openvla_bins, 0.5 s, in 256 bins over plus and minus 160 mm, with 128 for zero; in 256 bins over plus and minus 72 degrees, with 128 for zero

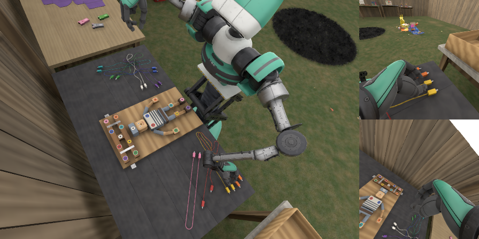R -158 -341 628, -12 46 88, -83 44 -34, 8, tips 22 31 125, 21 63 125, 5 45 116, -9 32 67, -20 34 61. L 265 318 897, 18 87 47, -89 35 -29, 8, tips 21 -31 125, 21 -63 126, 4 -44 116, -9 -33 67, -20 -34 60. Base. Camera 928, 12 -46 -88

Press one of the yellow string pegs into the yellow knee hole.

128 128 128 128 128 128 22 128 128 128 128 128 128 128 128 128 128 128 128 128 128 128 131 145 138 128 128 129 22 128 128 128 128 128 128 128 128 128 128 128 128 128 128 128 128 128 128
